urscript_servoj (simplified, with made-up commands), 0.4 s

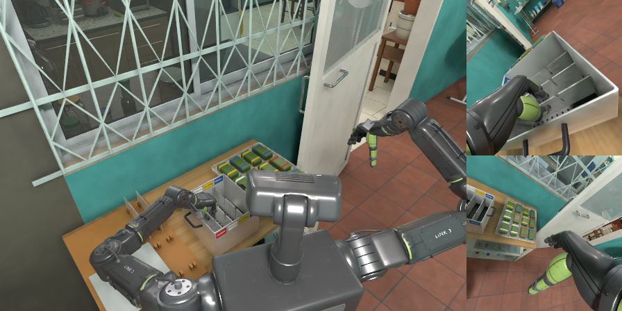R joints 23 104 20 112 105 -90 26, 345 -402 449, 0 0 -100, 100 0 0, 96, tips 15 -12 123, 21 106 124, 4 106 125, -13 107 122, -28 104 102. L joints 66 36 -75 89 81 -49 -18, 532 63 95, 6 -6 -100, -43 90 -8, 0, tips 16 -40 124, 24 -53 125, 7 -54 124, -10 -43 56, -22 -42 51. Torso joints 336. Base. Camera -328 207 1089, 75 -21 -62, -28 -96 -1
right: servoj([0.3968, 1.8160, 0.3516, 1.9469, 1.8268, -1.5713, 0.4498])
right: rq_move(0)
right: set_thumb([0.015, -0.012, 0.123])
right: set_index([0.021, 0.106, 0.124])
right: set_middle([0.004, 0.106, 0.125])
right: set_ring([-0.013, 0.107, 0.122])
right: set_little([-0.028, 0.104, 0.102])
left: servoj([1.1465, 0.6294, -1.3051, 1.5546, 1.4176, -0.8615, -0.3199])
left: rq_move(255)
left: set_thumb([0.016, -0.040, 0.124])
left: set_index([0.024, -0.053, 0.125])
left: set_middle([0.007, -0.054, 0.124])
left: set_ring([-0.010, -0.043, 0.056])
left: set_little([-0.022, -0.042, 0.051])
set_torso([0.336])
set_base([0.000, 0.000, 0.0000])

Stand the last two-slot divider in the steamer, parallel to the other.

left: servoj([1.1354, 0.6250, -1.3064, 1.5443, 1.4139, -0.8508, -0.3290])
left: set_thumb([0.015, -0.040, 0.124])
left: set_index([0.024, -0.052, 0.125])
left: set_middle([0.007, -0.053, 0.124])
left: set_ring([-0.011, -0.042, 0.056])
left: set_little([-0.021, -0.041, 0.051])
set_base([0.000, 0.000, -0.0004])
